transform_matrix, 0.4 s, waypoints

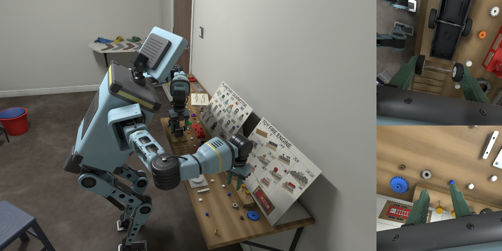R 458 -518 107, 0 1 -100, -52 86 1, 36. L 347 7 84, 0 0 -100, 100 1 0, 71. Base. Camera 33 -1229 871, 25 82 -51, 96 -27 4
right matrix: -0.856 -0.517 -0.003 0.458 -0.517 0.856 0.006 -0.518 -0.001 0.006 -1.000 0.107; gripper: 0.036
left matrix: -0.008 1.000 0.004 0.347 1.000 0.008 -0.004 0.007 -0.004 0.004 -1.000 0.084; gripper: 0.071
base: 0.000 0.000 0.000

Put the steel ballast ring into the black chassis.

right matrix: -0.879 -0.477 -0.002 0.464 -0.477 0.879 0.004 -0.549 0.000 0.005 -1.000 0.072
left matrix: -0.007 1.000 0.002 0.350 1.000 0.007 0.000 0.037 0.000 0.002 -1.000 0.066; gripper: 0.062
